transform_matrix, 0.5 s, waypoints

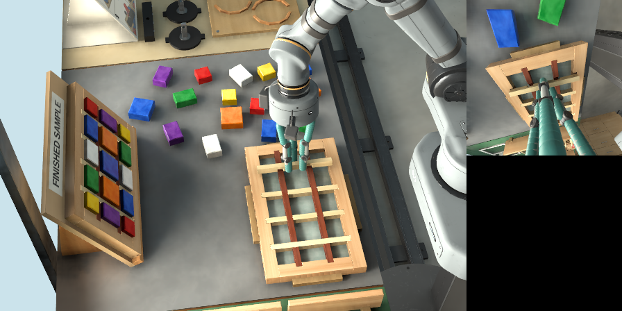R 371 -154 44, -2 20 -98, -87 -49 -8, 19. Base. Camera 589 787 1351, -5 -60 -80, -99 12 -2
matrix: 0.493 -0.870 -0.022 0.371 -0.851 -0.487 0.200 -0.154 -0.184 -0.080 -0.980 0.044; gripper: 0.019
base: 0.000 0.000 0.000

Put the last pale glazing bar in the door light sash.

matrix: 0.500 -0.866 0.002 0.371 -0.859 -0.496 0.128 -0.158 -0.110 -0.066 -0.992 0.040; gripper: 0.010
